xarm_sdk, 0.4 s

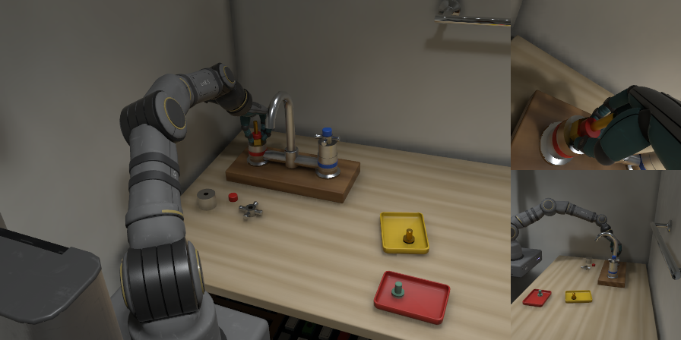R 657 146 99, 0 -1 -100, 91 -41 0, 17, tips 17 24 104, 17 58 105, 3 50 104. Base. Camera -385 -404 763, 74 40 -54, 43 -90 -8
arm.set_servo_cartesian([657.3, 146.1, 99.0, 179.9, 0.3, 65.7])
arm.set_gripper_position(182)
arm.move_thumb(17.5, 24.1, 103.9)
arm.move_index(17.0, 57.7, 105.3)
arm.move_middle(2.5, 50.2, 103.8)
base.move(0.0, 0.0, 0.0)

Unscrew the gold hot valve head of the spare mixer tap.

arm.set_servo_cartesian([659.1, 147.7, 99.5, 180.1, -0.3, 86.3])
arm.set_gripper_position(13)
arm.move_thumb(18.5, 67.1, 76.9)
arm.move_index(16.8, 23.6, 87.4)
arm.move_middle(3.8, 41.5, 98.9)
base.move(0.1, 0.2, 0.0)
